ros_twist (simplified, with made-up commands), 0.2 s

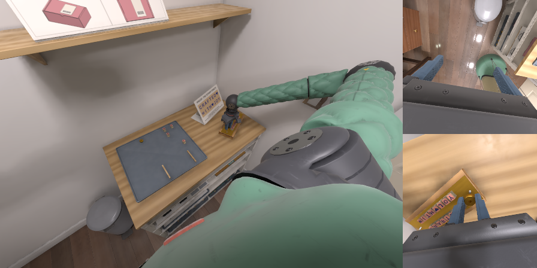R 515 -601 88, 0 0 -100, 4 100 0, 23. L 522 506 285, 0 0 -100, 0 -100 0, 110. Base. Head -38 49. Camera 118 -49 783, 51 -40 -76, -62 -78 0

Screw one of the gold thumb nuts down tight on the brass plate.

right_twist: {linear: {x: 0.000, y: 0.001, z: -0.008}, angular: {x: 0.00, y: 0.00, z: 0.00}}
right_gripper: {position: 0.014}
left_twist: {linear: {x: 0.000, y: 0.000, z: 0.000}, angular: {x: 0.00, y: 0.00, z: 0.00}}
left_gripper: {position: 0.110}
cmd_vel: {linear: {x: 0.000, y: 0.000}, angular: {z: 0.00}}
head: {pan: 0.00, tilt: 0.00}
